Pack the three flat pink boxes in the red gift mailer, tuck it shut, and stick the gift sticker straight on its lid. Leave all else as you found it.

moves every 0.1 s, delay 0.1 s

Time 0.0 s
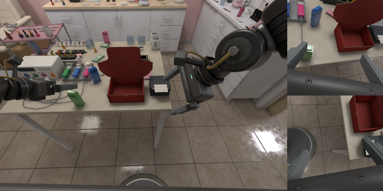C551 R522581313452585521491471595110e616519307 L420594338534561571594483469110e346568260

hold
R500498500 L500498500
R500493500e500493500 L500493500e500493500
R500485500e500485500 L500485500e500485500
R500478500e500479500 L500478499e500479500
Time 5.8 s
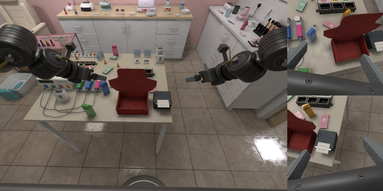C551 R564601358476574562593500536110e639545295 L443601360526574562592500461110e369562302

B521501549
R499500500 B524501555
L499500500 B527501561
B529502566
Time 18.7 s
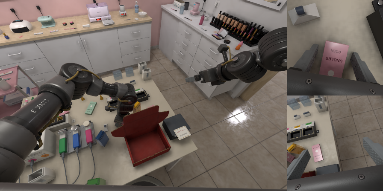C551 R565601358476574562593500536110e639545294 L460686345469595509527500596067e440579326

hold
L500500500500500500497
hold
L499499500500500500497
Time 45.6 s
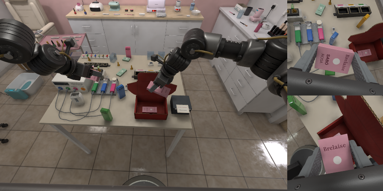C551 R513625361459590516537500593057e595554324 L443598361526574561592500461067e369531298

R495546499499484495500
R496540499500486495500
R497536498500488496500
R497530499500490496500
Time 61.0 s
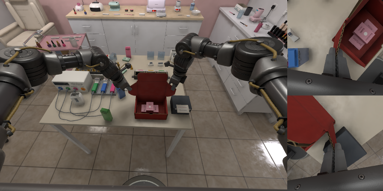C551 R546644376496600503556500583002e582555327 L481646378537590522551501414002e410562326

R495500494500519500500e501498500 L506500493500481499500
R495500494500519500500e500498501 L506500493500481499500
R495500495500519500500 L507500494500481500500
R494500496499520500500 L507500495500481500500
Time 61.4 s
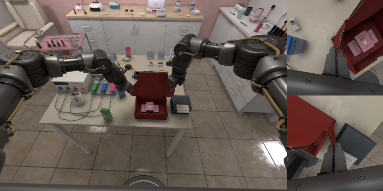C551 R544644374497600505577500564002e583554326 L483646375530590532572500431002e410564326

R494500496499520500500e495499501 L508500495500481500500
R493500496500520500500e495496502 L508500495500481499500
R493500497500519500500 L508500496500481499500
R493500497500519500500 L508500496500481500500
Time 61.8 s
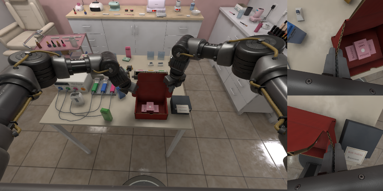C551 R542644372498600505592500540002e582554327 L485646373520590539588501453002e416566327

R493500498500519500500e493498502 L508500496500481500500
R493501497501519500500e495497500 L508500496501481499500
R493501495504518501500 L508502495504482498500
R493503493507517501500 L507504494507484499500
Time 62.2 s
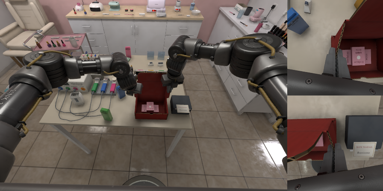C551 R539644371500600506599500514002e580554327 L489646372509589544598501478002e425567328

R495506490511513501500 L505506490511487499500
R497508487515509500500 L503509488515492498500
R498510485518504500500 L501511486518496498500
R499511486519502500500 L500512487519499498500
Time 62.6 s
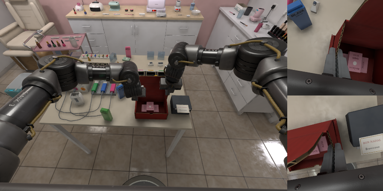C551 R537647367501597525600500495002e587557326 L491649368501580560600500497002e432574328

R499513486519500499500 L499513488519500499500
R500513487518500499500 L499514489519500499500
R500514488518500499500 L500514489518500499500
R500514490518500499500 L500515490518500499500
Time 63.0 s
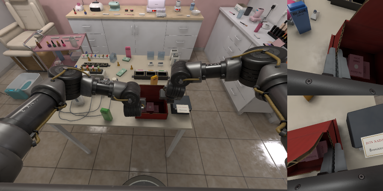C551 R536651362502588547600500495002e590562325 L491653364502563578600500498002e433581326

R499513491516500500500e497526496 L499514492517500499500
R499511493513500500500 L499512494514500499500
R500507496508500500500 L500507496508500500500
L500503498
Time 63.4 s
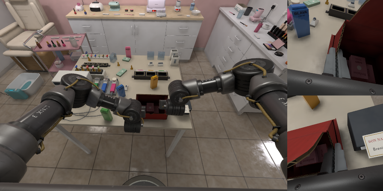C551 R536656358503575566600501495002e589572323 L491659361503543590600499497002e439588323

hold
L499500500500500499500
hold
hold
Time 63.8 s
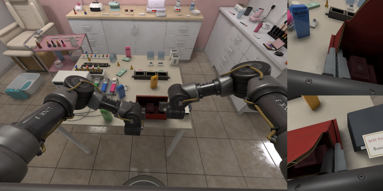C551 R536657358503573568600501495002e588573323 L491659360503541591600499497002e440589323

R500500500500500500540
R500500500500500500540
R500500500500500500540
R499500500500500500531
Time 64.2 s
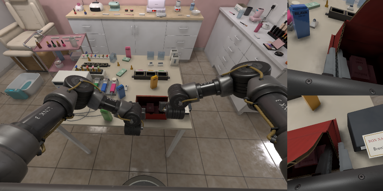C551 R536657358502573568600501495022e588573323 L491659360503541591600499497002e440589323

hold
hold
R500496496
R500488489e493493503
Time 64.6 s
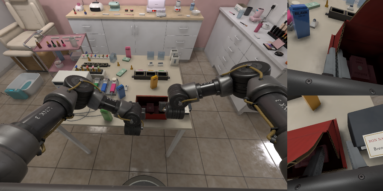C551 R536657358503573568600501495045e588573323 L491659360503541591600499497002e440589323

R507482484500501502500e497486502
R519480484500503504500
R530480487500505508500
R534481492500507512500
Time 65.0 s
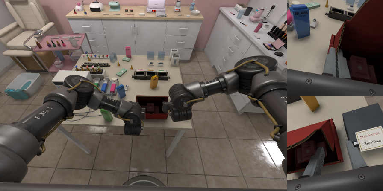C551 R541650352501573568600505493045e590569324 L491659360503541591600499497002e440589323

R530482497500509516500
R518483500499509517500
R507484503499509518500
R499485505498509518500
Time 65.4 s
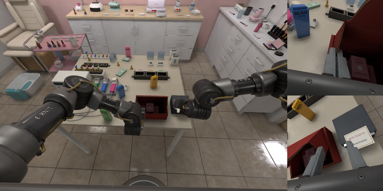C551 R550643351493573568594527481045e611566316 L490659361502541591600499498002e439589323

R498486506497509518500
R498485506497509518500
R499485505497509517500
R498485505496509517500
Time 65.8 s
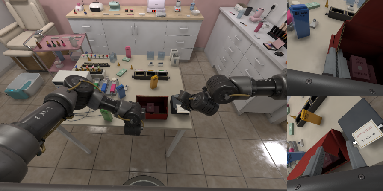C551 R551637353484572567581548467045e623565309 L491659360503541591600499497002e440589323

R497485505495509517500e514494490
R497486505495509517500e513494490
R496485506495509517500
R495486505494509517500
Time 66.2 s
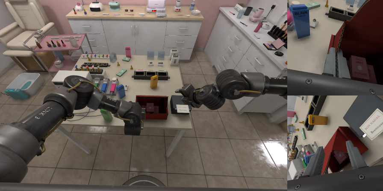C551 R550631355475572565563563454045e629563304 L491659360503541591600499497002e440589323

R492487505493509517500
R489488505492509517500
R485488505492509516500
R480489504491509515500
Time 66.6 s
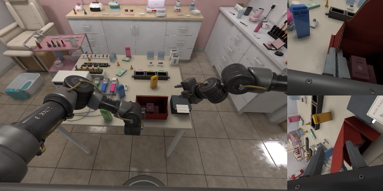C551 R546625358466571561540570441045e631562302 L490659360503541591600499497002e439589323

R471491503491509515500
R461493503490509515500e477497520
R453495502490509515500
R449495502490508513500
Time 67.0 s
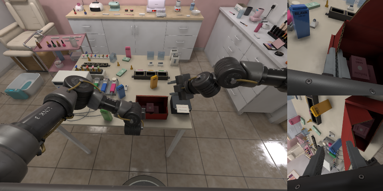C551 R533622359458571556517567428045e625561307 L490659360503541591600499497002e439589323

R451499501491507511500
R457501501493506509500
R465507499495505507500
R475512498497502504500
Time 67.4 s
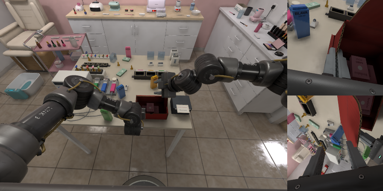C551 R515622359453571552500559419045e611563316 L491659360503541591600499497002e440589323

R484516495499501502500e486512504
R492515492
R498515489500500500500
R500517489 L500500500500500500500
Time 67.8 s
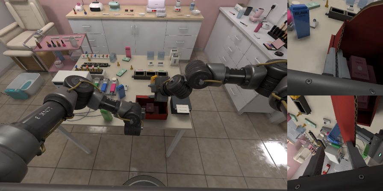C551 R509628357452571552496558418045e605568319 L490659360503540591600499497002e440589323

R501519493
R501521496
R501521501
R501522504
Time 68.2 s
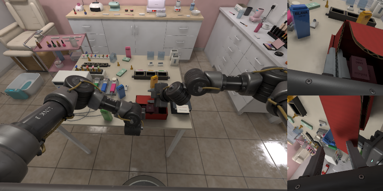C551 R509634354452571551497557418045e606573317 L490659361503540591600499497002e440589323

R501520507
R501518509
R501514508
R501507506 L501500498
